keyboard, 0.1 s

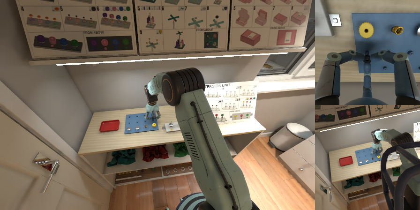R -34 631 556, 0 100 1, -93 0 37, 15, tips 0 -16 133, 13 8 132, -13 7 132. Base. Head -25 42. Camera 666, 0 67 74, 100 0 0

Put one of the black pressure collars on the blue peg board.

> f2 x15
